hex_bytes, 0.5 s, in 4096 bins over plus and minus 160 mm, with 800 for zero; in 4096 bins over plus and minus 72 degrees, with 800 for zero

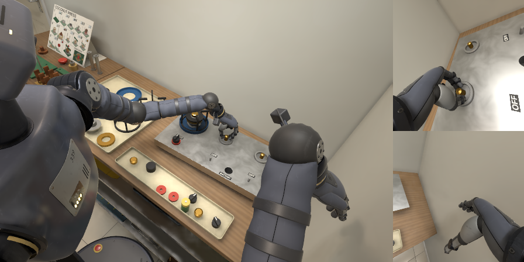R 270 439 243, 0 100 0, 100 0 6, 96, tips 15 -12 123, 21 106 124, 4 106 125, -13 107 122, -28 104 102. L 215 786 760, 0 100 -1, -100 0 -7, 20, tips 15 -29 124, 23 -64 125, 6 -65 125, -10 -40 62, -22 -40 56. Base. Camera 871, 6 71 70, 100 -9 0

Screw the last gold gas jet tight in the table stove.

8008008008008008000008008008008008008008008008008008008008008008007FE8007FC8087F91B9CA480080080080D7F580D8008008008017FC81C800800812800800800
